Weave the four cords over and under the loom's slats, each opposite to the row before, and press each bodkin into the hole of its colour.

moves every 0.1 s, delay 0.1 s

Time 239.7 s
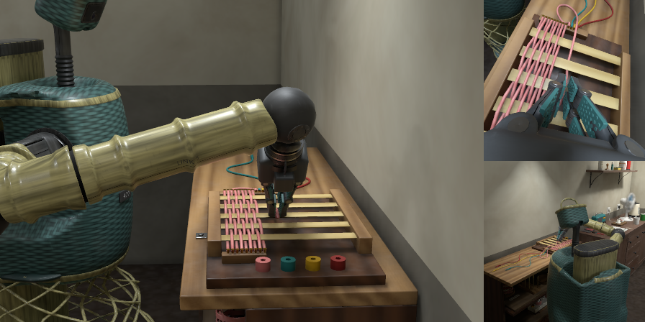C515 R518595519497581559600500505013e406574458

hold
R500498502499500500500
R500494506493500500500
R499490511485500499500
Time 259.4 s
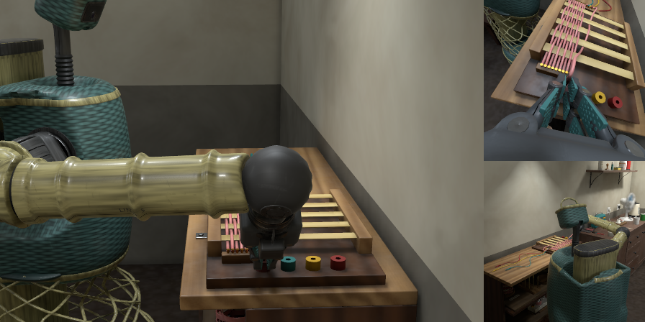C515 R510599471496570571600499506008e396569457

R500501501
hold
hold
R500505501
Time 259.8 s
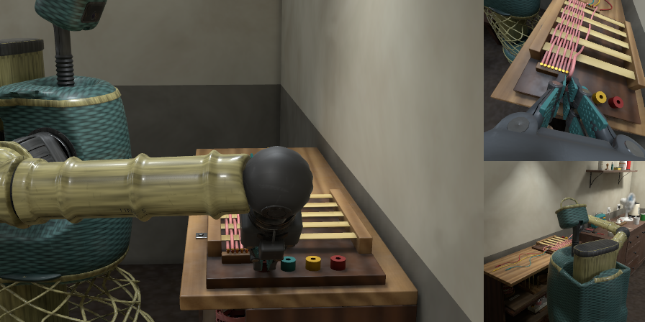C515 R510599471496570571600500506008e396569457

R500508501
hold
hold
hold
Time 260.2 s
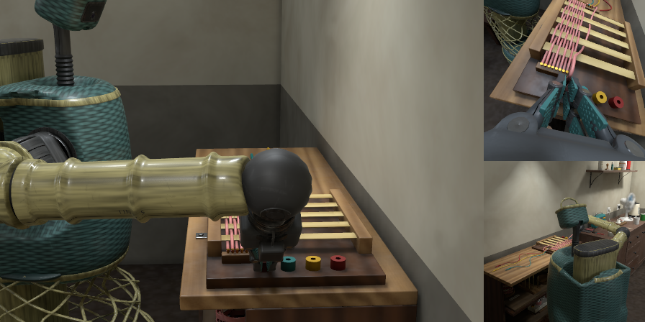C515 R510599471496570572600499506008e396570457

R501504501
R501501501
R500500501
hold
hold
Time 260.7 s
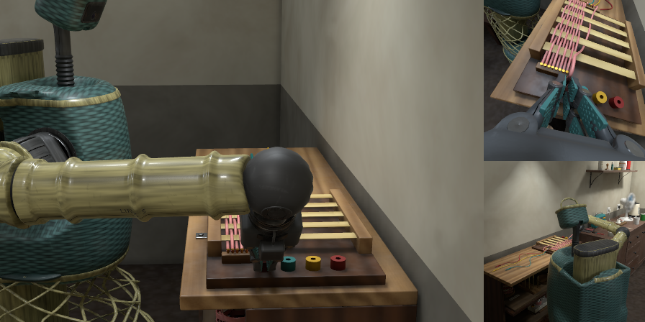C515 R510599471496570571600500506008e396569457

R500500500500500500510
hold
hold
hold
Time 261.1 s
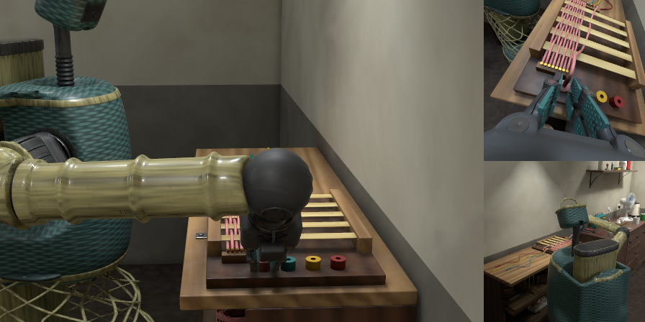C515 R510599470496570571600500506018e396569457

R501496502494500500500
R501490502484500500500
R500485502478500499500
R500484502476501499500
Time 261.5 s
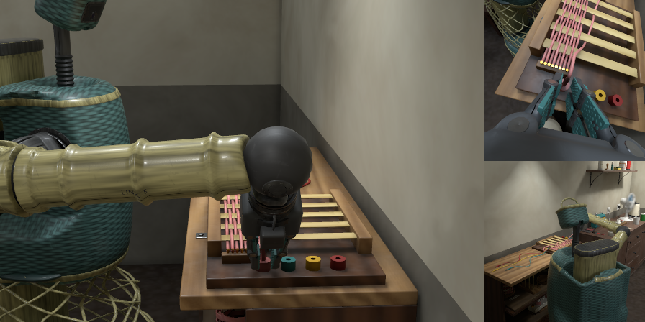C515 R511597470496580559600500506018e395567457

R500487503475500499500e495485504
R500490503474500499500e496486504
R499492503473500499500e497486504
R499493503472500499500
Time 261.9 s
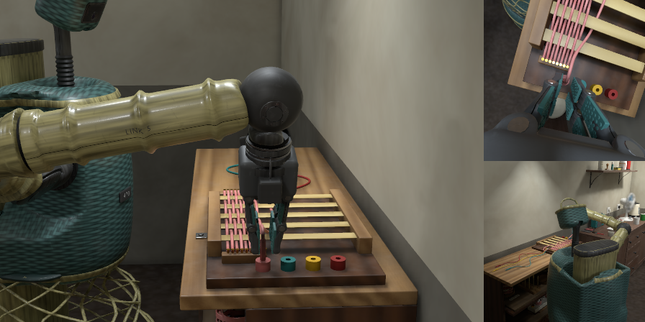C515 R510592471499597525600500505018e393559459

R501494504479500499500
R501497502490500500500
R500500500
hold
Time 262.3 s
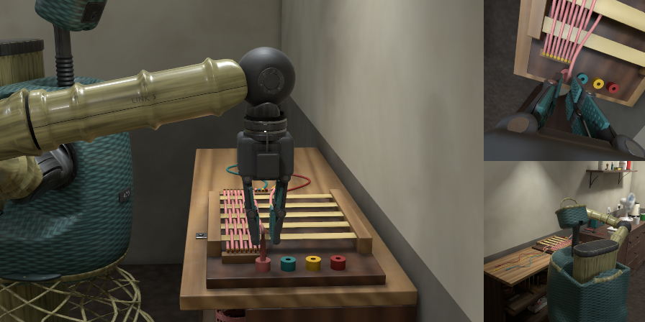C515 R510590472500600500600500505018e393554461

hold
hold
R500500500500500500482
hold
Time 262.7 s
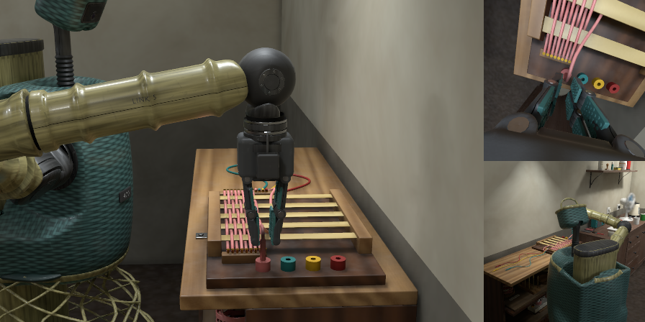C515 R510590472500600500600500505018e393554461

hold
hold
R500500501
R500503501
R500507500
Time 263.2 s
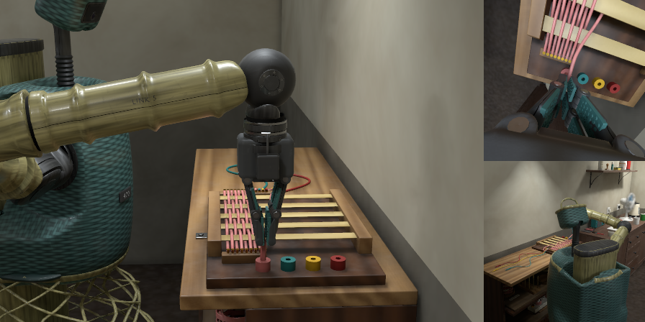C515 R510590472500600500600500505004e393554461

R500510500
R500513499
R500515498
R500516497
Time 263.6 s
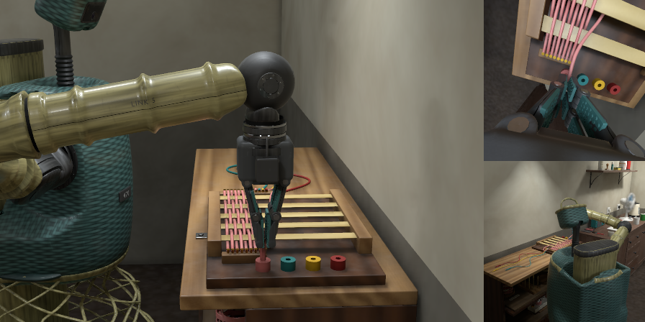C515 R510591472500600500600500506004e392555461

hold
hold
R500506499
R500498500
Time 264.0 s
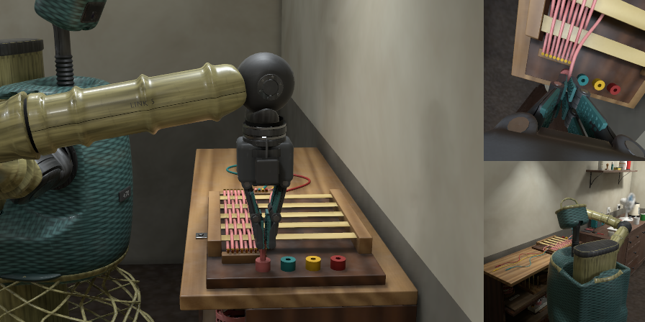C515 R510592472501600501600499506004e392555460

R500498500
hold
R500500501
hold
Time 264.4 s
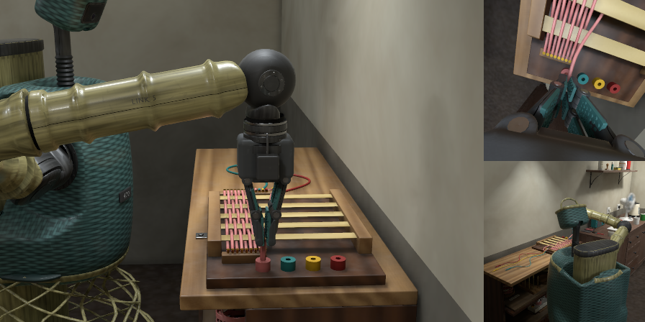C515 R510590472500600500600500505004e393554461

R500500500500500500518
hold
hold
hold
R500498501
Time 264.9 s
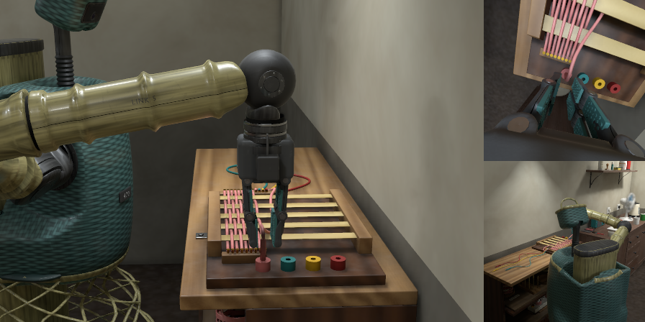C515 R510591472500600500600500505022e393554461

R500493498
R500487494
R500477493502500500500e503497501
R501470497504501500500
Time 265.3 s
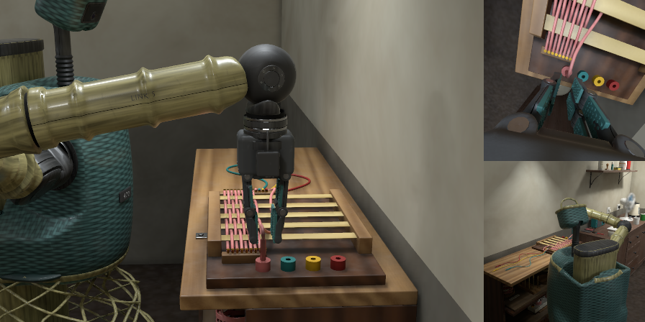C515 R510588470500600500600500505022e393553461

R502474515504508500500
R503482535504515500500
R504488547502519500500
R504493551501522500500e505489505
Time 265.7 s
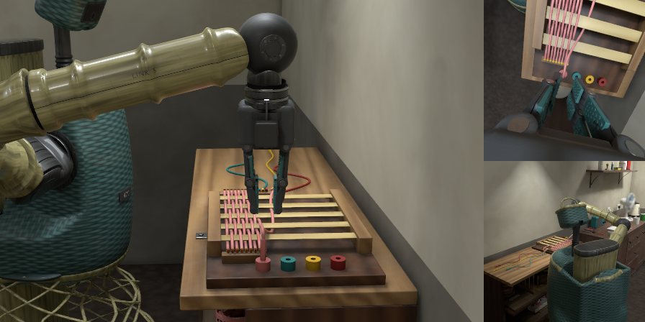C515 R511577476501600506600500493022e395549463

R505496554501524500500e506489506
R504498556502525500500e507485508
R504498558501525500500e509483509
R504498560501526500500e511480511
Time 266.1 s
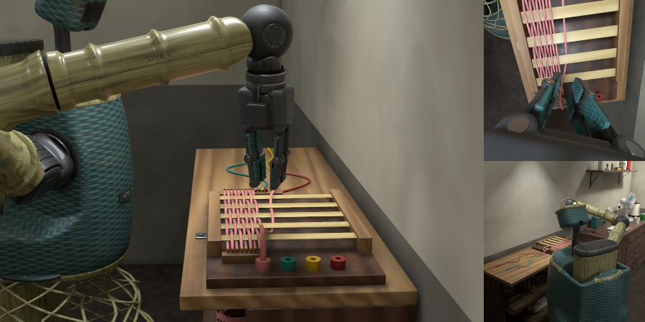C515 R513575500503600507591500459022e397543466

R505499560501527500500e513477514
R504499561501527500500e514475516
R504499563501528500500e516473519
R503499564501529500500e518470523
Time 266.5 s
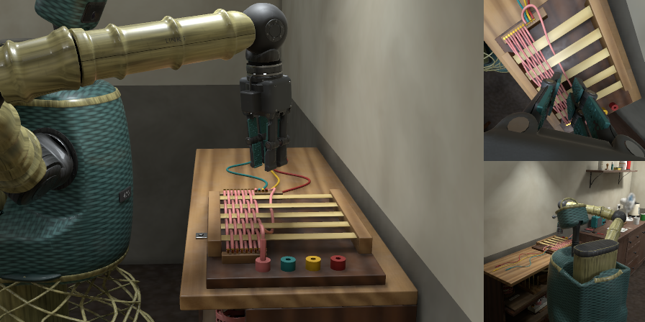C515 R514574526506600505567500426022e403533472

R503500564501529500500e519467527
R502501565501530500500e520464532
R501501566500531500500e521463537
R501501567500531500500e521462542
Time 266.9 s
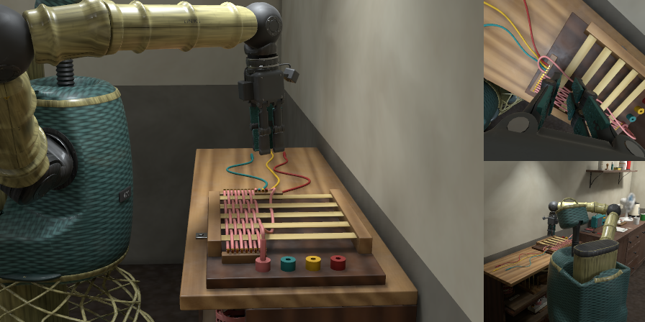C515 R515574554508600502528500404022e411518485

R500502567501531500500e521461547
R499503567501531499500e520461552
R498504568500531499500e519462557
R498506568501532500500e518465562
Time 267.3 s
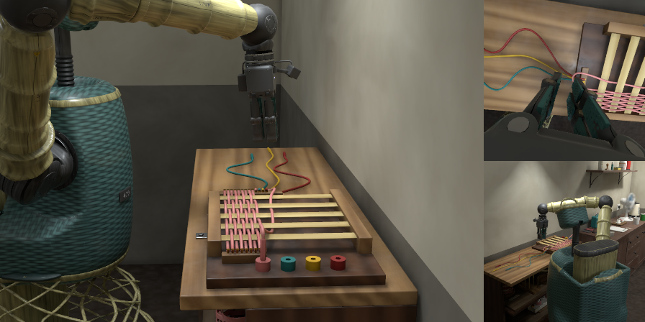C515 R515575583508600498481500402022e420500506

R497507568501532500500e516468566
R496508567501531500500e514471568
R496509566501531500500e511475570
R496511565501530500500e510479571
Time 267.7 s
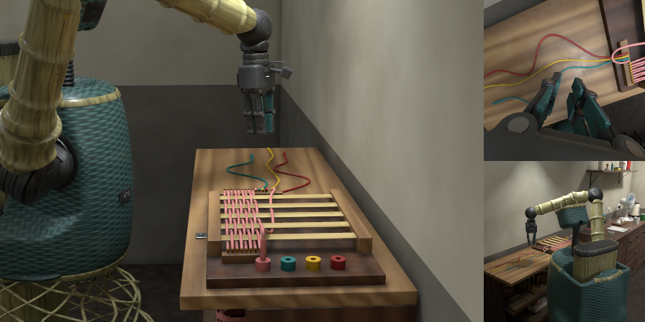C515 R513578612507600494437499422022e427485535

R495513563501529500500e508484570
R495515560501529500500e506489568
R495519556500527500500e506494565
R495521552500525499500e512501552
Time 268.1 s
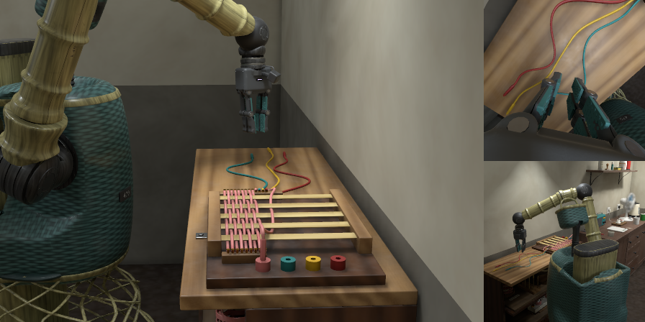C515 R511584640503600492409499458022e430478567

R496520542501521499500e517506533
R497518531501515500500e513505525
R498513521501510500500
R498508514501507500500
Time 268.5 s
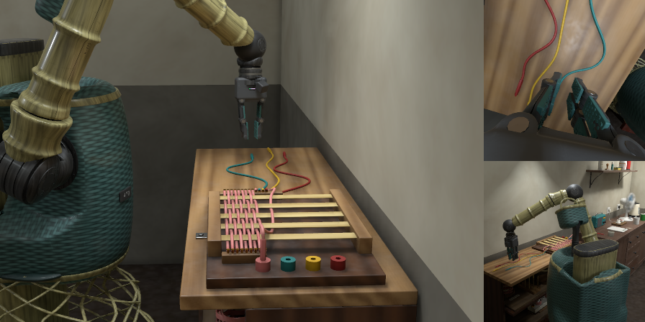C515 R509592658501600490401500488022e436479585

R499503506
hold
R500500500
hold
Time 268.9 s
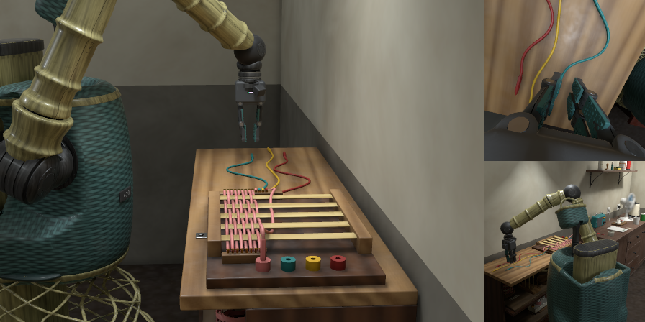C515 R508594662500600491400500495022e436479590

hold
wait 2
R502507496497501500497
R503514492495501500500e504503510
R503521490493501500500e514508504
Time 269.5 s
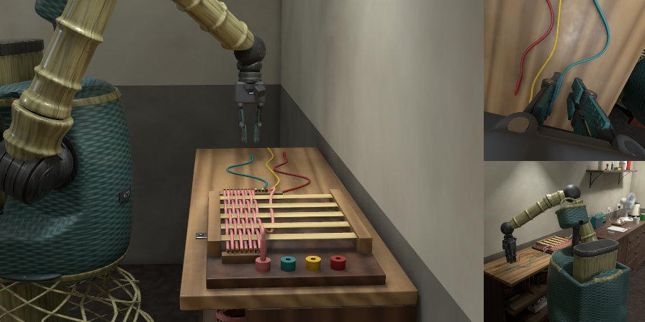C515 R508596661500599490400500495020e436479591

R504525488492501499500e518510504
R503522492495500499500
R501516497497500500500
R500508499
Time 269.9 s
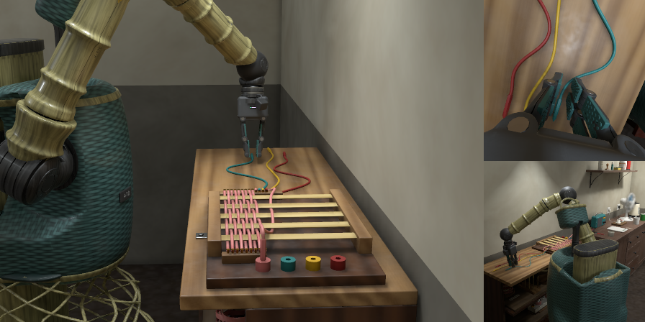C515 R510606657501598480400500496019e442483593

hold
hold
hold
hold
R500502500500500500490
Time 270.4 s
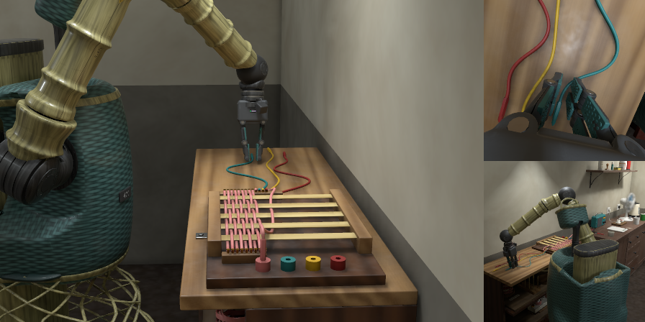C515 R510607657501598479400500496019e442483595

R500502500500500500490
R500502500500500500492
hold
R500501499499500500495
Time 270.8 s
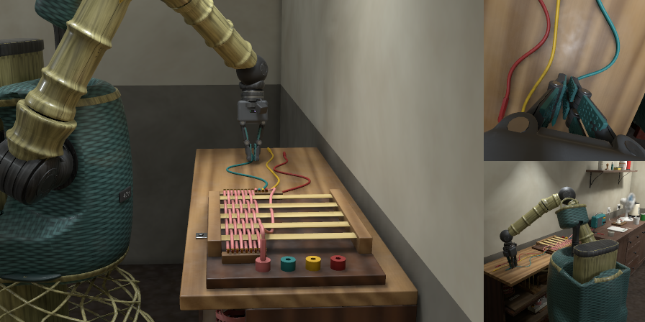C515 R510607657501598480400500496007e442483595

hold
hold
R500501500500500500500
R500496500
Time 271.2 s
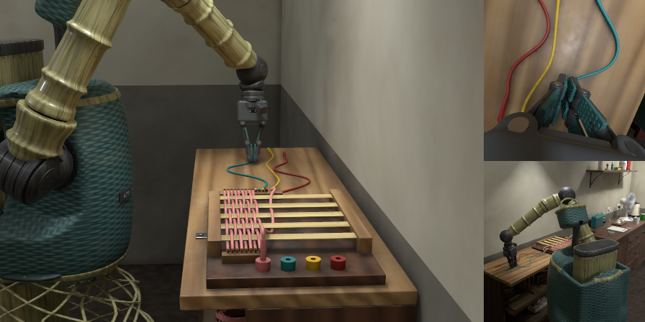C515 R510607656501598479400500496004e442483595

R500487501
R500484501
R500491501
hold
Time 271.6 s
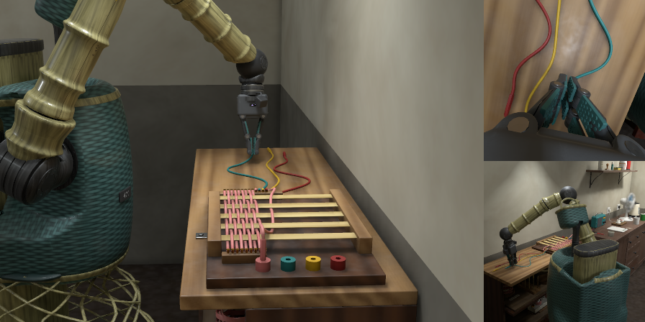C515 R510603657501598479400500496004e440482594

hold
hold
hold
hold
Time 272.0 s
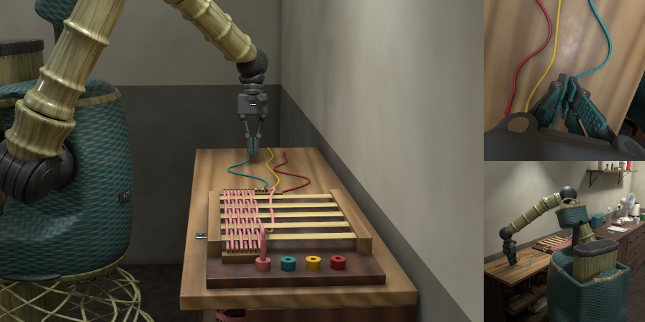C515 R510603657501598479400500496004e440482594

R500500499
hold
hold
hold
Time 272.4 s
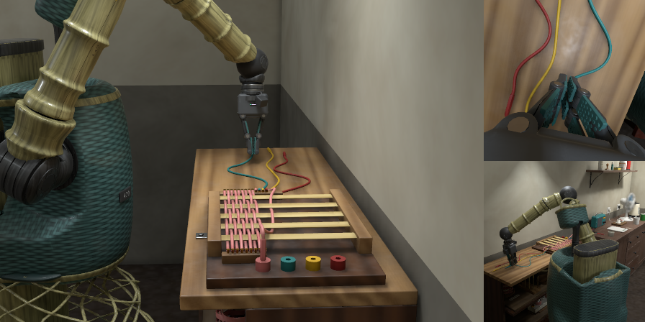C515 R510603656501598479400500496004e440482594

R499492497500492500500e500499488
R500483493499482500500e498497477
R500477486499474499500e495496468
R501476482499468499500e494497460
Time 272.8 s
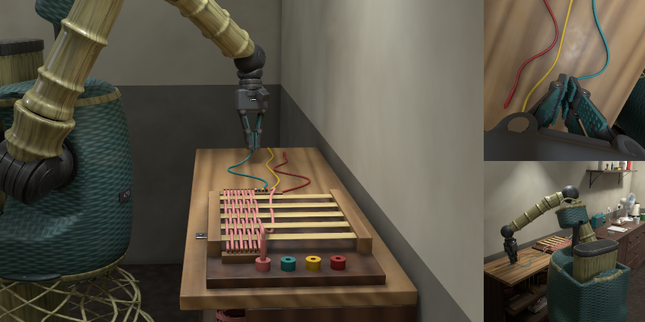C515 R510598654505598479403500478004e440481589

R501478478498466500500e495499455
R501482475498466499500e496503451
R501487473498466499500e497506447
R501490472499465499500e497509445
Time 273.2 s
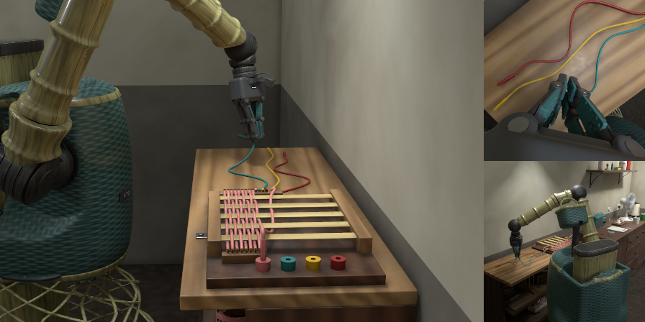C515 R510589644517597483427500432004e438481569

R501493470499465499500e497513442
R500495469499466498500e498518439
R500497468499466498500e497522437
R500498467499466498500e496527436
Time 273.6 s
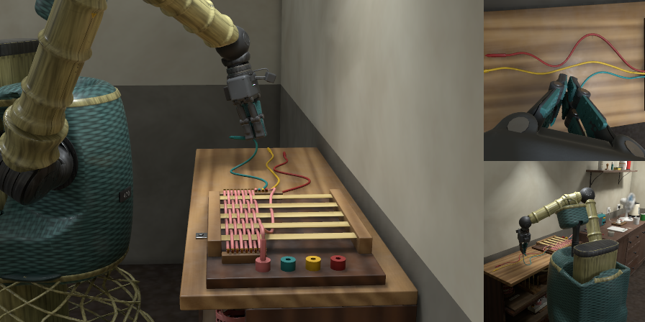C515 R511586631526596493472500404004e437487543

R500499467500465499500e496533436
R500499467500465499500e495537438
R501500468500466498500e495541441
R503500468500466498500e496544445
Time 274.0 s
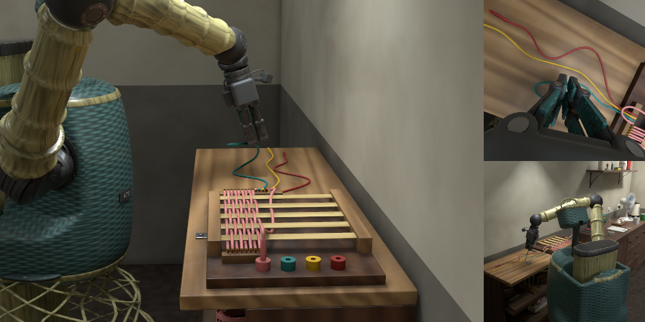C515 R511586616528596508525500403004e435501514

R505500469500465499500e497546449
R506500469501465499500
R508501469501465499500
R510501469501465499500e500543469
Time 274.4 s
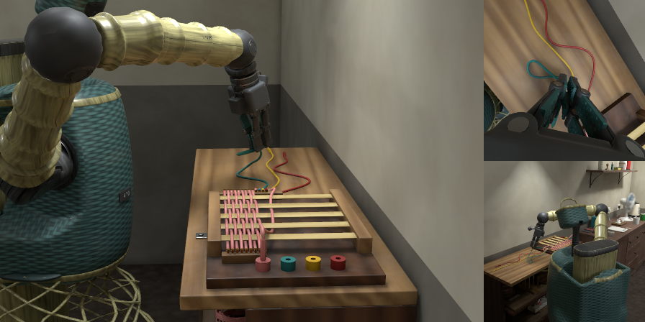C515 R513586602522595523571500430004e433521492

R513502468501465499500e504542474
R515504467501465499500e506539479
R516507465502466499500e506537483
R517510463503469499500e505536485
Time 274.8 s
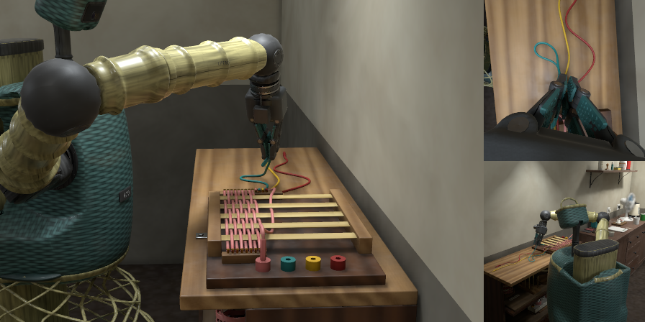C515 R519587587508594533597500476004e434540480

R514512467504478499500
R509513475505488500500
R505510484504495500500
R503507491
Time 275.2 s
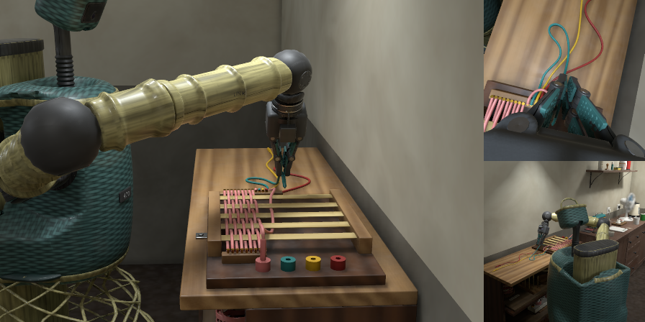C515 R525592574498591541600501504004e435553474

R501504497501500500500
hold
hold
hold
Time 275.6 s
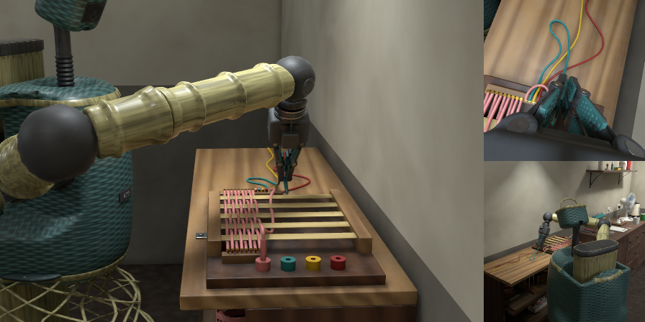C515 R525594572497591542600501505004e434555472

hold
hold
R501499499504499499500
R501498498508499500500
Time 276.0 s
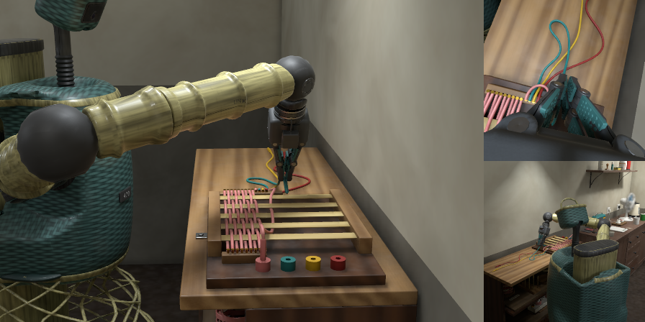C515 R525594573498590543600500505004e434555472

R500499497510500501500
R500499498510500500500
R500498497510499500500
R500497496509500500500
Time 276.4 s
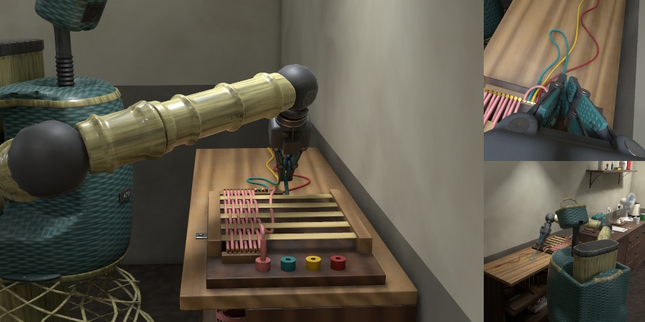C515 R525593571497583556600500506004e431561469

R501498497509500501500
R500498496510500501500
R500499493514500501500e490524490
R500500490516500500500e488528489
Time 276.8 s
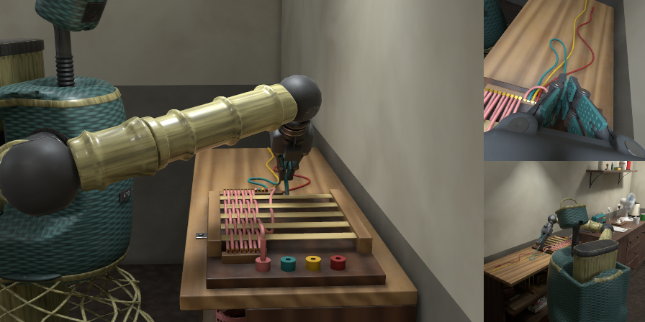C515 R525592569496574568600500506004e428566466

R501502488511500500500
R501503488503500500500
R500504490495500500500
R500506491489500500500
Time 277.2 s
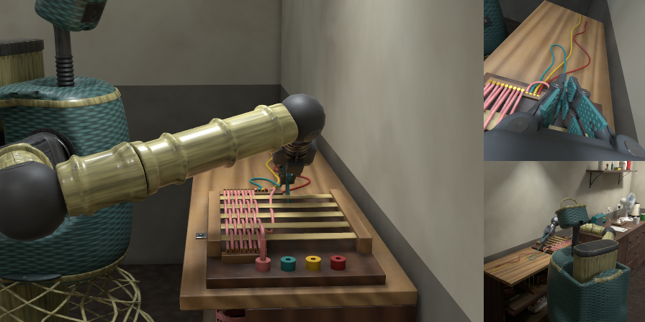C515 R526593564496565576600499506004e424574463

R500507492486500500500
R500507492485500499500
R500508493483500499500
R500508494483500499500
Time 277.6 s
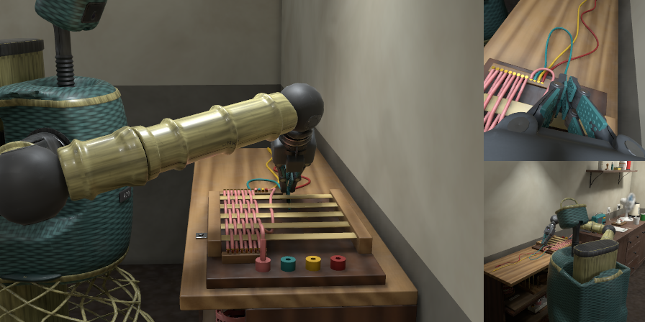C515 R526597560497579561600500506004e425569464

R501505497489500500500e506492504
hold
hold
hold
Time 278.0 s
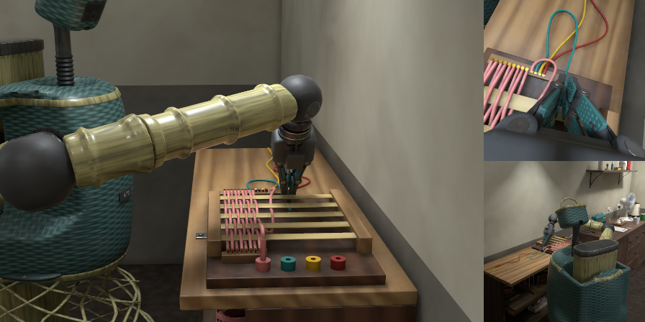C515 R526599558497586550600500506004e427565466

hold
hold
hold
R500499501500500500512
